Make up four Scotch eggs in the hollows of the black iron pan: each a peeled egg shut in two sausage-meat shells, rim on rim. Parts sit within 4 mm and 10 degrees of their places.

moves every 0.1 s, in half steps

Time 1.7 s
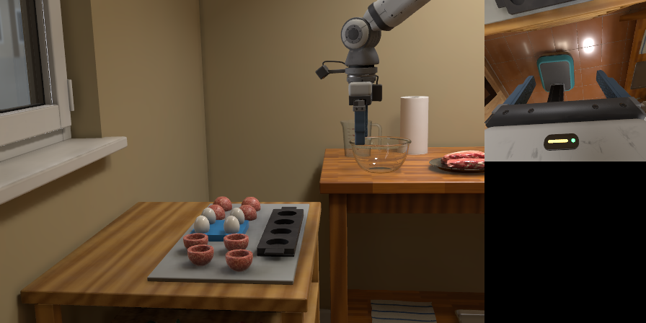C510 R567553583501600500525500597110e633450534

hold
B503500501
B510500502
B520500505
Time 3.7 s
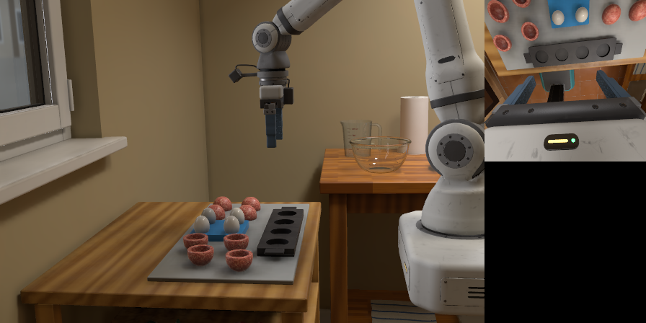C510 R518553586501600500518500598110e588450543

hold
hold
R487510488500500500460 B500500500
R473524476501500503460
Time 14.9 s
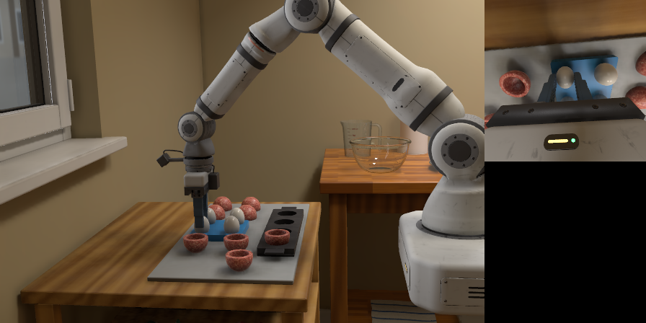C510 R474600591500600500516500599031e538480562

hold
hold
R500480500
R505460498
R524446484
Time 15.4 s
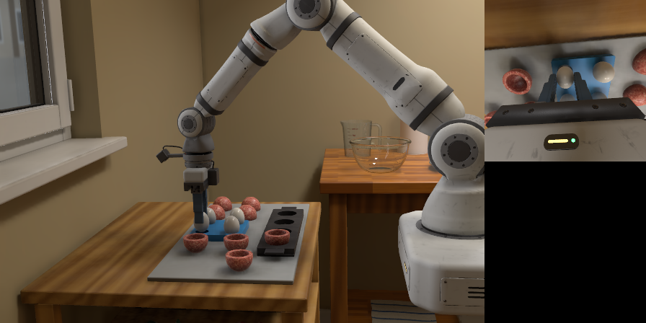C510 R474597591500600500516500599031e540478561

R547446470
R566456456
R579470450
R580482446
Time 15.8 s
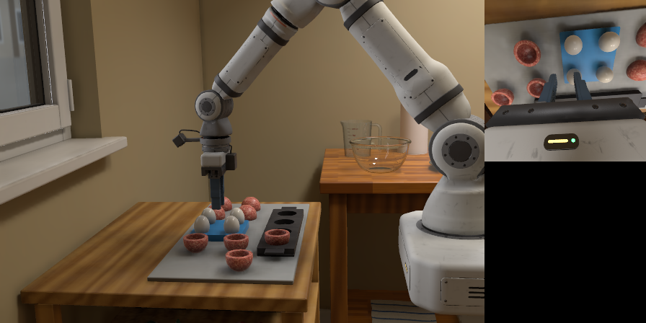C510 R487588583500600500516500599029e551467555

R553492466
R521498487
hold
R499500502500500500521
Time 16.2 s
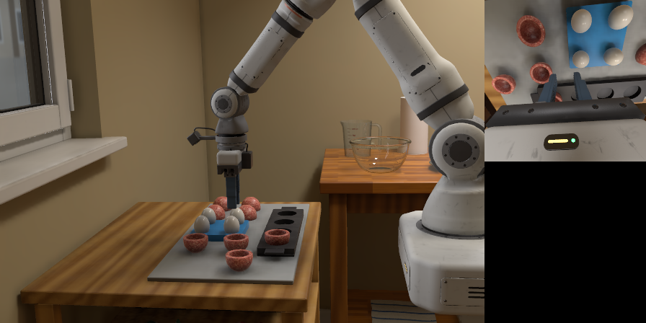C510 R493587578500600500516500599029e556463552

R493492506
R479482513
R456486527498500499500
R438496541
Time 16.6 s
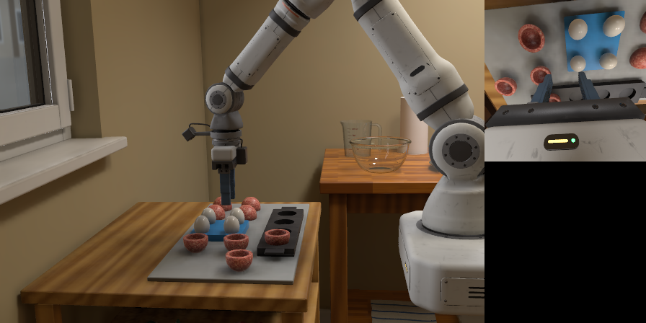C510 R489584581500600500516500599050e554464554

R428512548
R432524545
R450528533
R469526522
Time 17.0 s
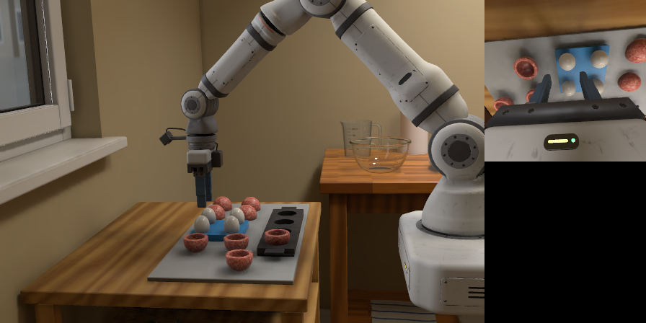C510 R475588590500600499516501599050e544474560

R485518509
R495508502
hold
hold
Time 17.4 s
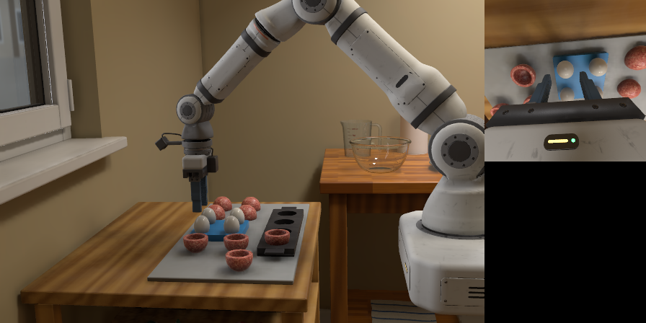C510 R474591591500600500516500599050e542476561

hold
R501504503493500501500
R503508503486500503500
R502514505482500506500
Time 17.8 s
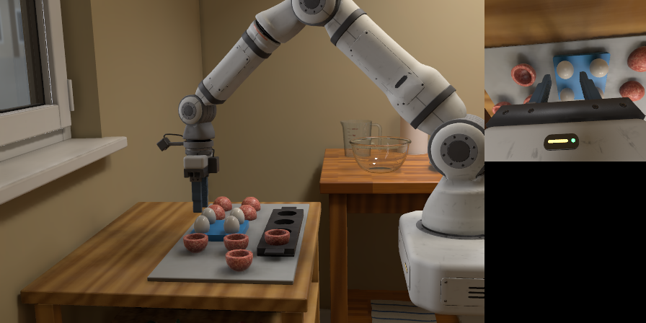C510 R474592592499600493516507598050e542476562

R503518503482500506500
R502528501488500504500
R499538497
R498536495
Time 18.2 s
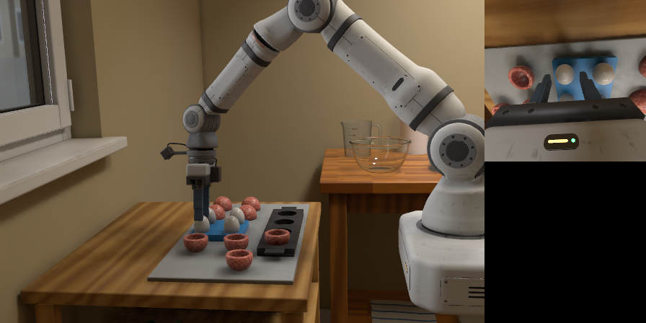C510 R474598592496599486516514598050e540480566

R500524496
R501510498
hold
R500500500
R500500500500500500479
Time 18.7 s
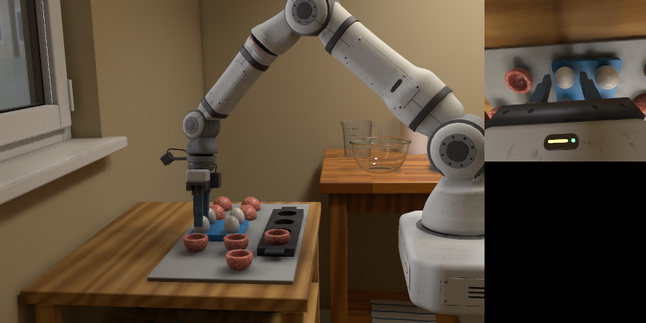C510 R474601591496599486516514598050e539481567

hold
hold
hold
hold
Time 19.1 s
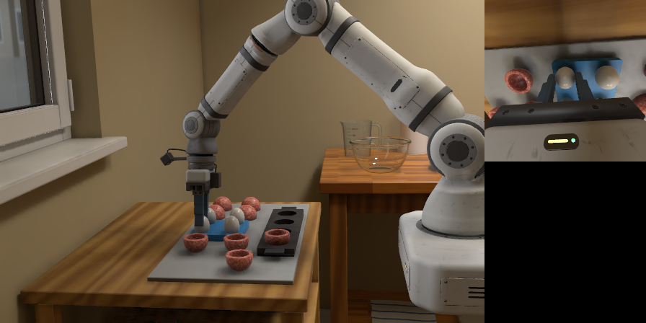C510 R474601591496599486516514598033e538481567

hold
hold
hold
R503480499
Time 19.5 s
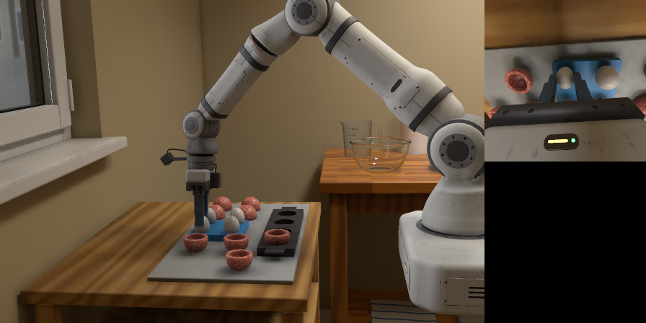C510 R474600591496599486516514598030e538481567

R509460495
R527442481
R548438468
R566446456503500499500
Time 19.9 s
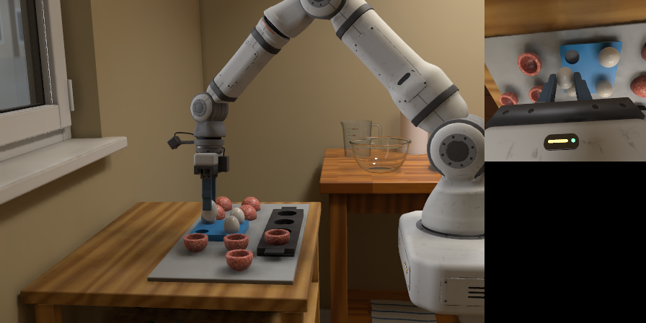C510 R481589587496599486516514598031e546473563

R577462449505500498500
R584478444507500499500
R586488444508500497500
R586496444508500497500
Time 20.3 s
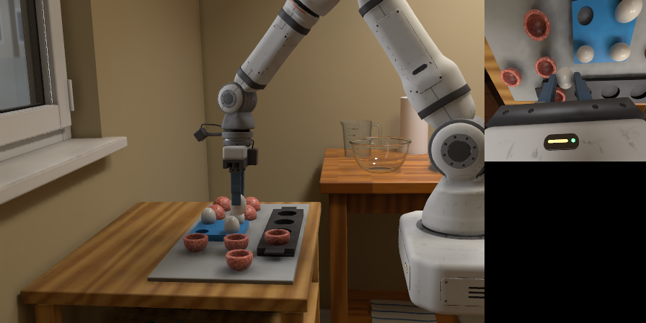C510 R498585575497600492516508598030e559462554

R583504445506500496500
R578510448506500496500
R569514453508500497500
R551516465507500499500
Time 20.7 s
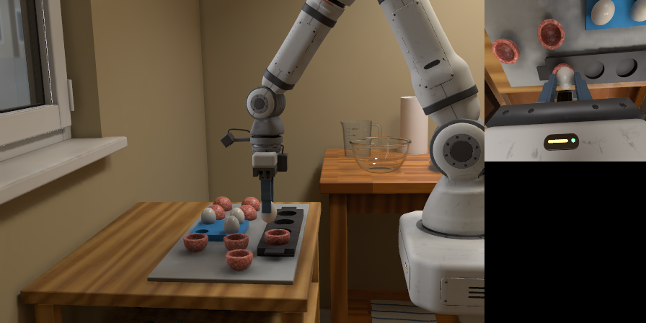C510 R514587565499600498516503599030e568456546

R534516480505500498500
R516510492503500497500
hold
hold
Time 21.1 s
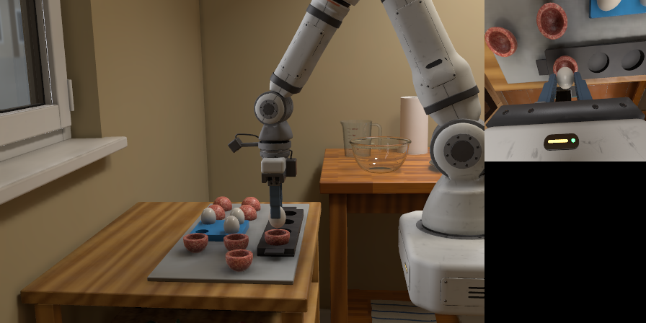C510 R517589563500600500516500599030e570455545

hold
R499518502
R499534502
R500540500
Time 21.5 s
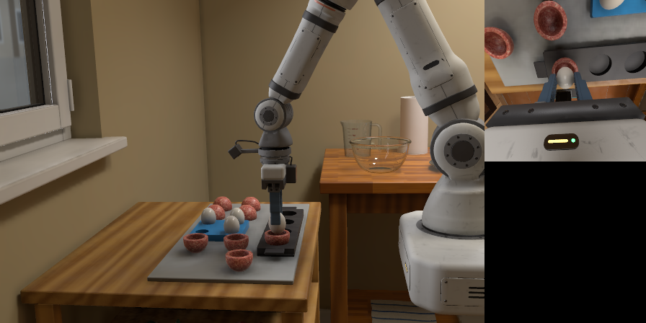C510 R517593563500600500516500599030e567457546

R498532499
R500522500
R500514500
R500508500
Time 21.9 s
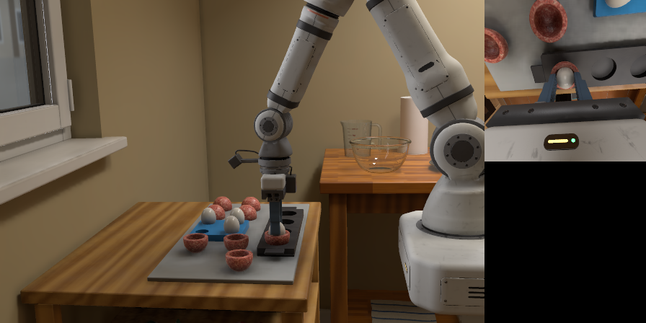C510 R517598563500600500516500599030e562459547

R500504500502500501515
hold
hold
hold
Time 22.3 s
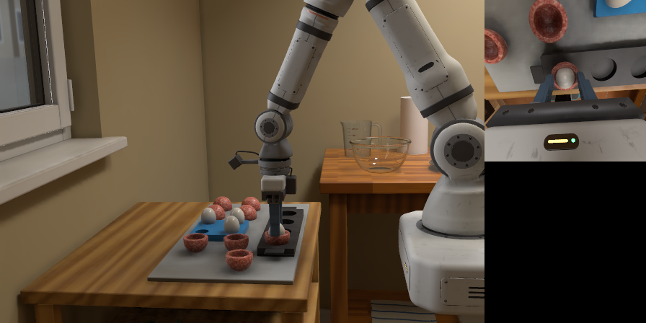C510 R517598563500600500516500599045e562459547

hold
hold
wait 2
R501478498
R499456502498500499522
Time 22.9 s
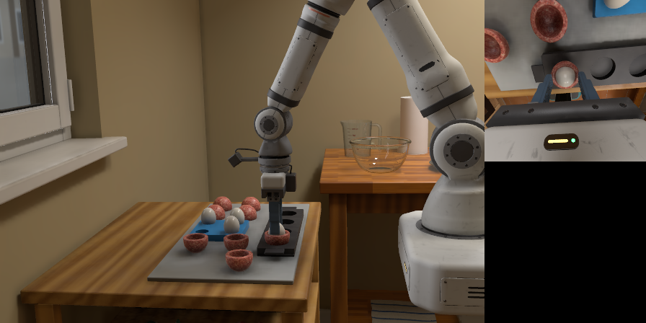C510 R516595563500600500516500599045e563458547

R491442522
R477446547
R461460573
R452474591
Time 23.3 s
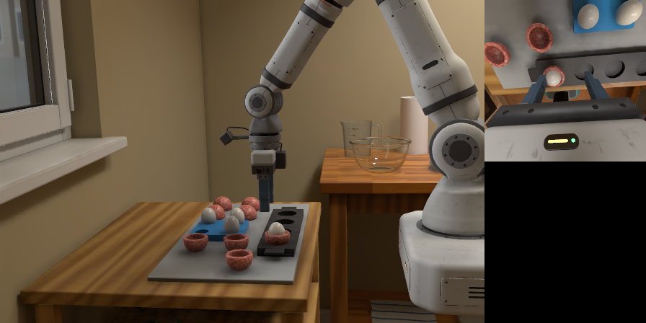C510 R511585574500600499516501599067e568456548

R448486600
R447492602502500501500
R447498602
R447502602
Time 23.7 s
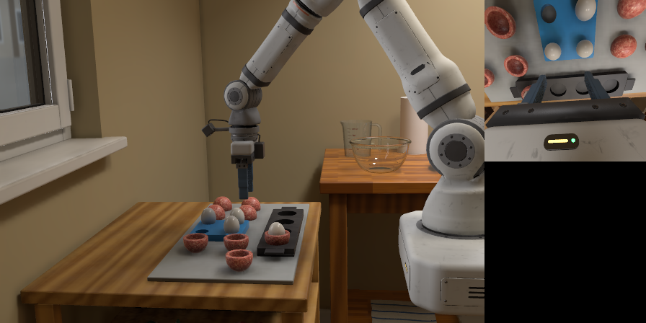C510 R500584596500600500516500599067e560462558

R447508602
R448512600
R448516600
R449520598
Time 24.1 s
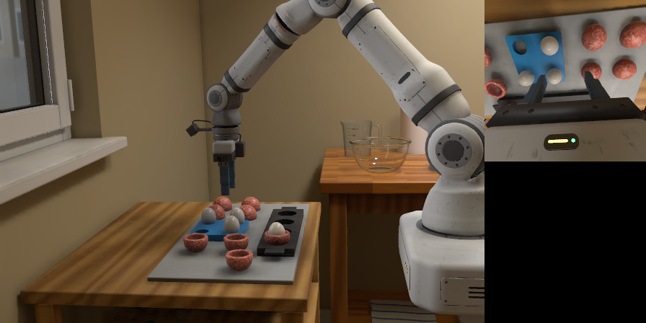C510 R488587617500600499516501599067e551473570

R451528592
R458532582
R469530561
R480526539
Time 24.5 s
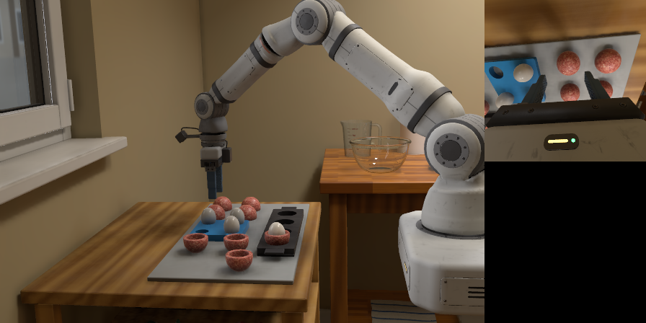C510 R481593631500600499516501599067e543486581

R491514518
hold
hold
R501500498
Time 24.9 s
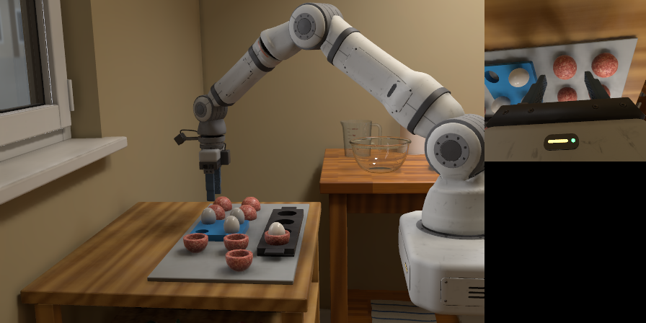C510 R480594633500600500516500599067e542488583

R500504500
R501520498
R501538498
R501548498
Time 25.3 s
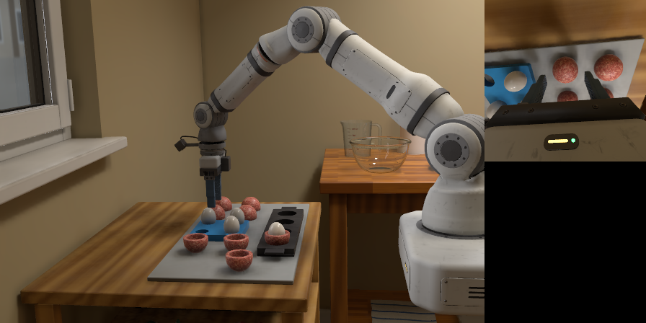C510 R480600633500600500516500599067e541490584

R500546500
R500536500
R500524500
R500514500
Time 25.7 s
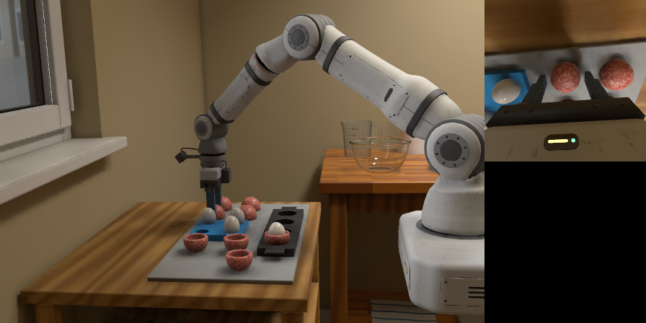C510 R480607633500600500516500599067e539494585

R500508500
hold
hold
R502498501500500500484
hold
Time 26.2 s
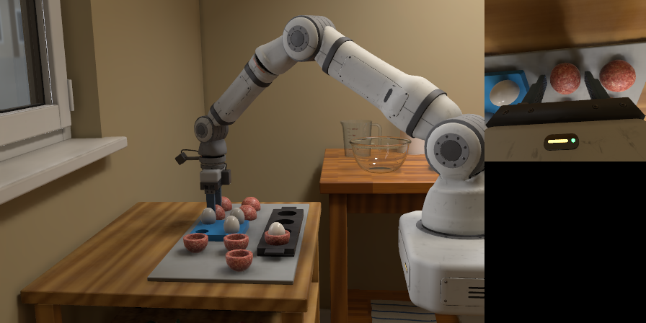C510 R480607633500600500516500599067e539494585

hold
hold
hold
hold
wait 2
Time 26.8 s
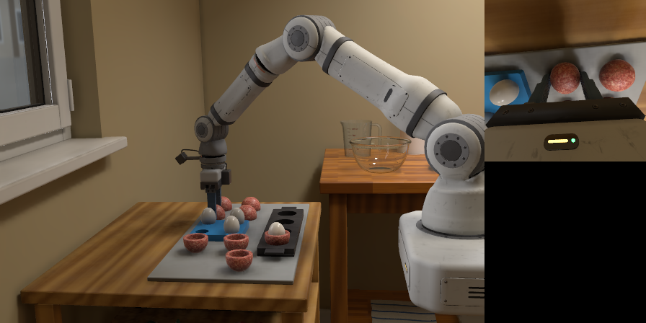C510 R480607633500600500516500599053e539494585

R501478498
R503456493
R514438471500502500500
R529436445
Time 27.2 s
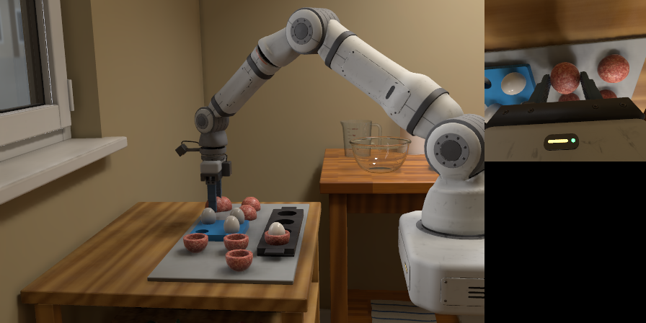C510 R481600631500600500517500599053e541489583

R540444423500504500500
R547458411500506500500
R549472406500508500500
R550480404498508499500
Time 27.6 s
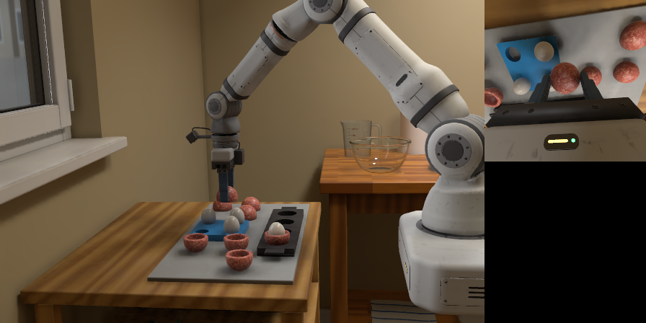C510 R490591613500600500521500598053e550474571

R550486404498508499500
R550488404498510499500
R551492402500510500500
R551494402500508500500
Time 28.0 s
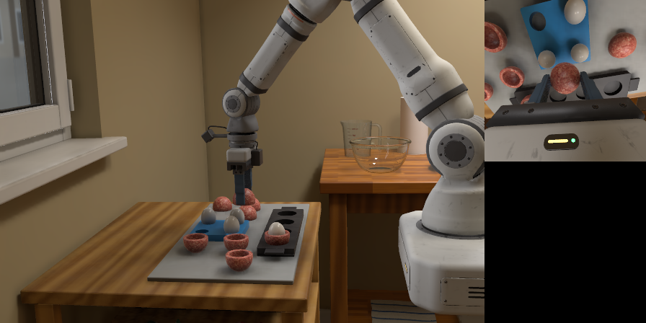C510 R501588593500600500527500596053e558464559

R553496403498508499500
R550498404498508499500
R548502409498506499500
R543504416498506499500
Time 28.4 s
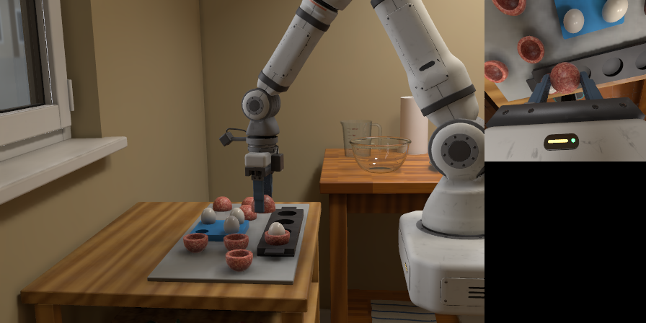C510 R512588573500600500532500595053e566457549

R533506436
R522506457
R511504479
hold
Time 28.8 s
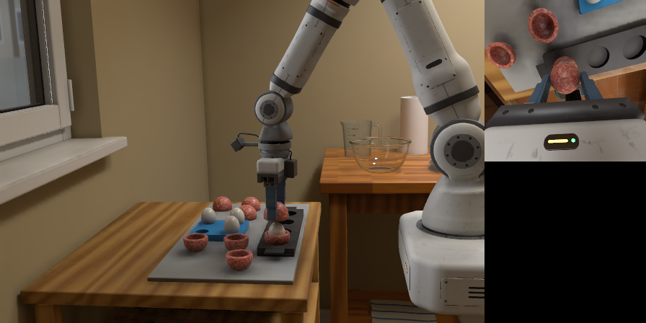C510 R517589563500600500534500594053e570455545

R500498500
hold
hold
hold
R500516500500508500500
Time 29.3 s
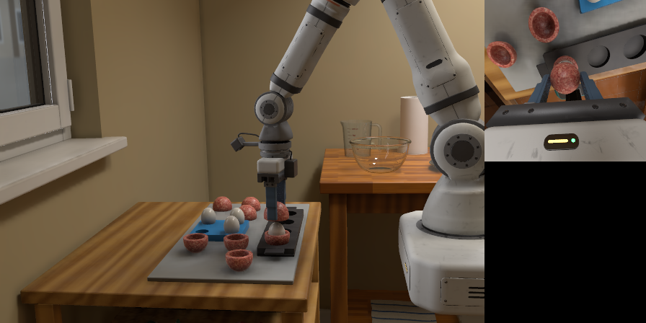C510 R517589563500600500535500594053e570455545

R500530500500516500500
R500534500500514500500
R500528500500508500500
R502520501
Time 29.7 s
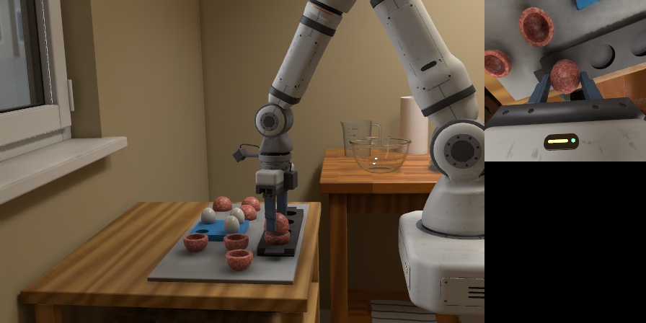C510 R517596563500600500543500590053e564458547

R502514501
R500508500
R500504500500500500510
hold
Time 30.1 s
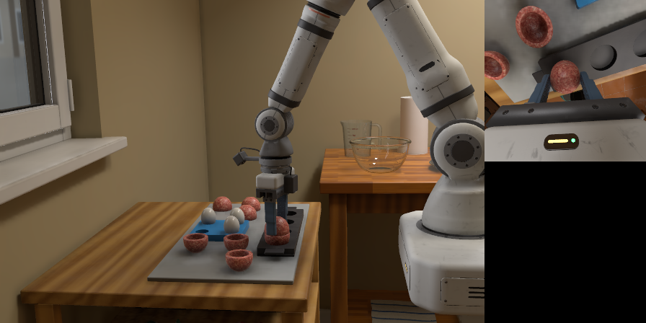C510 R517597563500600500543500590053e563459547

hold
hold
hold
hold
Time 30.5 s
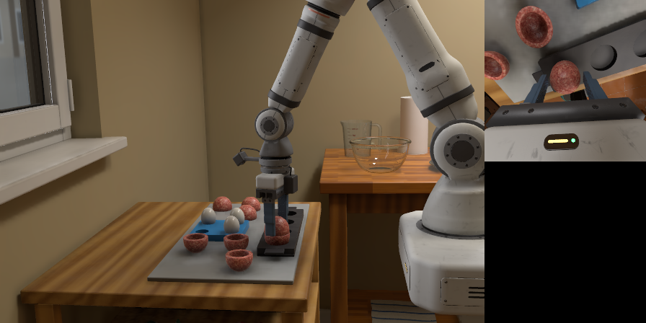C510 R517597563500600500543500590063e563459547

R500478500
R501456498502500501505
R497442492502498501500
R487442479500496500500
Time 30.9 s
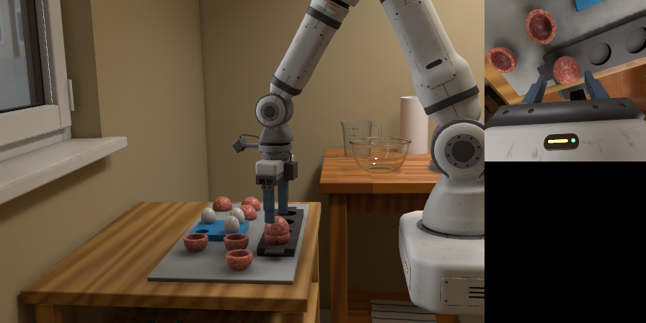C510 R516588562500600500542500591068e569456545

R465456458500490500500
R447476433500480500500
R438498418500474500500
R436516418498474499500
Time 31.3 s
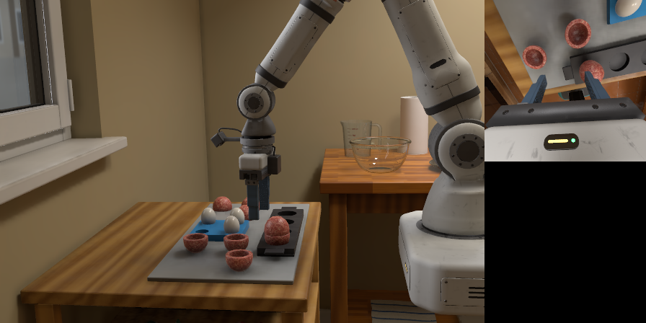C510 R507584550500600501531499595068e568455539

R442532424498476499500
R450540436500480500500
R466540456499488502500
R480534475
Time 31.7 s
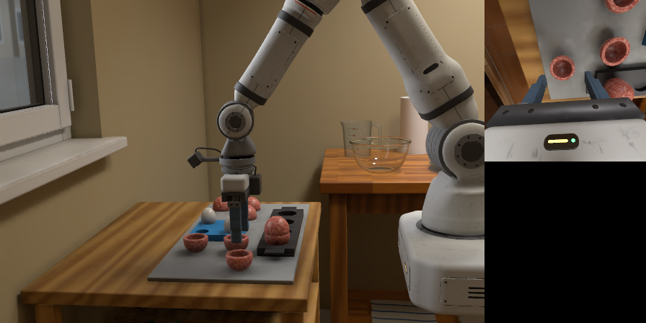C510 R497592536500600500517500599068e557460534

R493520491
R497506497
hold
hold
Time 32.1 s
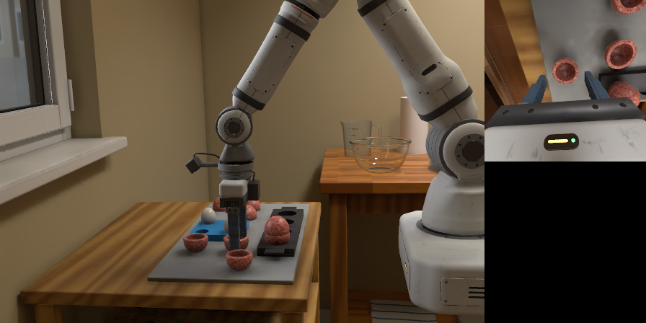C510 R496594536500600500517500599068e554462534

R502518501
R502538501
R500542500
R500534500
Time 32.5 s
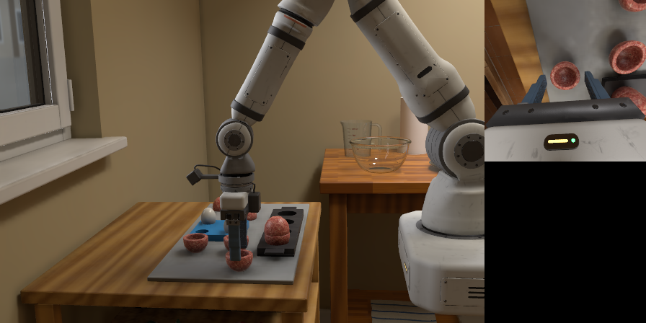C510 R496601536500600500517500599068e550464534

R501520498
R500510500
R500504500
hold
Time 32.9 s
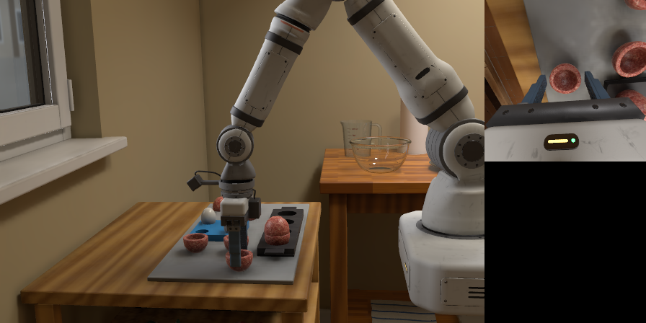C510 R496603536500600500517500599068e548466534

hold
R500498500500498500483
hold
hold
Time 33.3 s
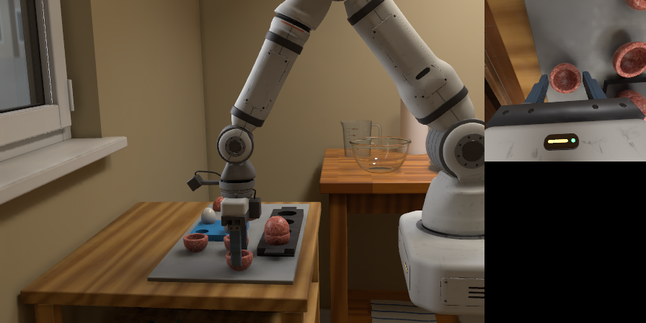C510 R496603536500600500516500599056e548466534

hold
hold
hold
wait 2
R500480500
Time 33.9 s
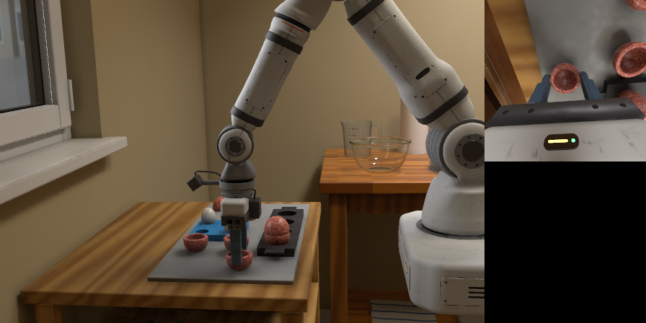C510 R496603536500600500516500599052e548466534

R501456503
R507430514
R516416528501498498500
R526418547501490498500
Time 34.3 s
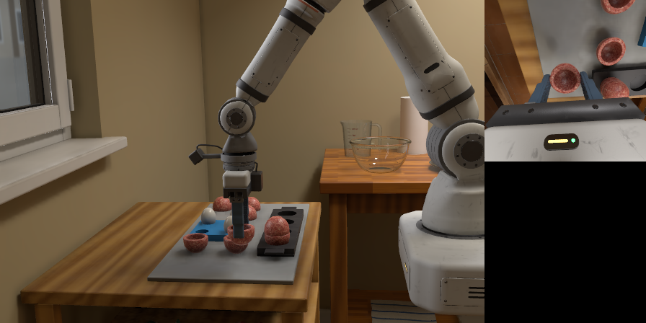C510 R498588540500600500515500599052e558460535

R534430566500484500500
R541452579500478500500
R546470588500474500500
R549492591501472498500
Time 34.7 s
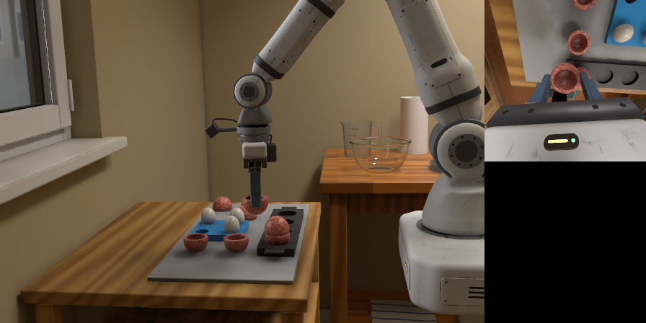C510 R507579556499600499498501600052e571454540

R548508593503472499500
R546524593503474499500
R542538587503476499500
R539552574501480498500
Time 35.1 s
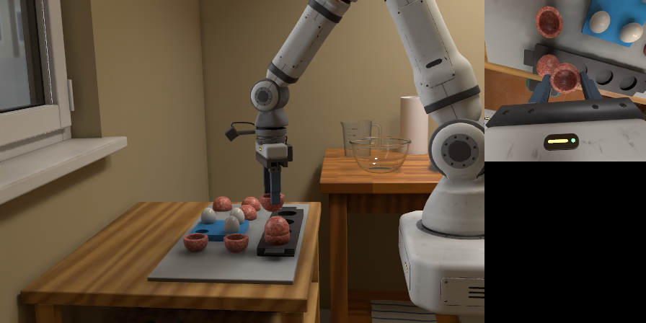C510 R516584575500600500480500598052e572455547

R531558560500486500500
R520552541
R510538523502498501500
R505520509
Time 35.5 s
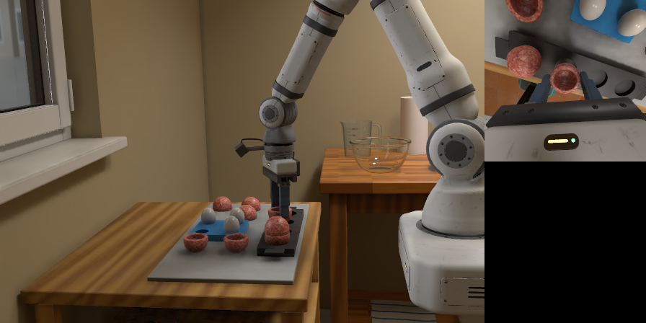C510 R520594582500600499475500597052e567458555

hold
hold
R500500500
R498504499
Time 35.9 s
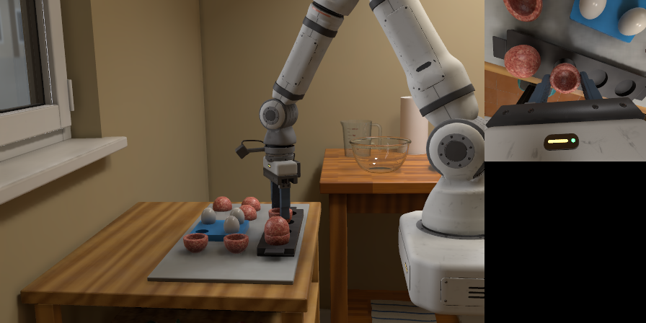C510 R520594582500600500475500597052e566459555

R500516500
R501528498
R501532498
R500526500
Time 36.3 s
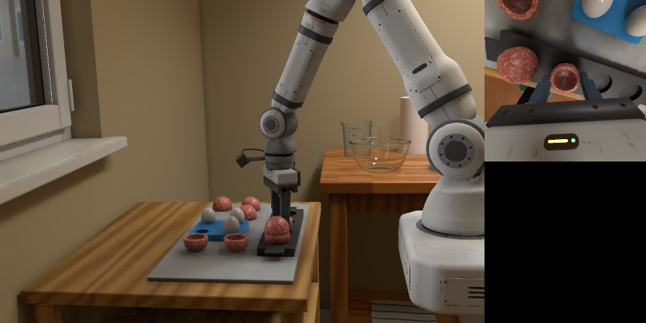C510 R520600582500600500475500597052e563461557

R500514500
R500506500500500500511
R500502500
hold
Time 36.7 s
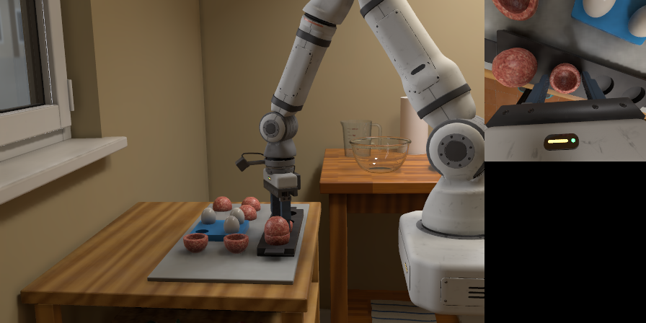C510 R520601582500600500475500597059e561462558

R500500500
hold
hold
R496478500
R486458503500502500500
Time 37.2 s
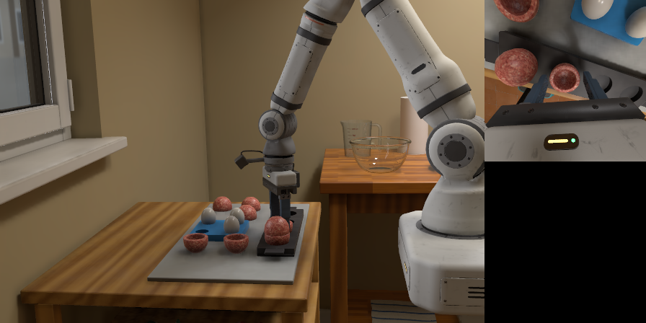C510 R519598582500600500475500597063e562461558

R462452508500514500500
R436458513500526500487
R422470516500534500500
R425480515500536500500
